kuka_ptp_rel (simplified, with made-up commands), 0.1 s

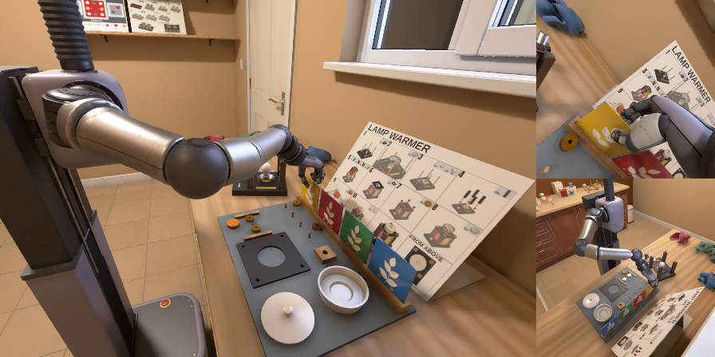R joints 79 54 92 101 -137 -56 61, 593 -159 103, 15 0 -99, 99 1 15, 12, tips 13 28 104, 20 53 105, 6 53 105, -8 34 55. Torso joints 823. Base. Camera 232 -715 458, 33 82 -47, 93 -36 2

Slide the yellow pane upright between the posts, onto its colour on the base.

GRIP(14.6)
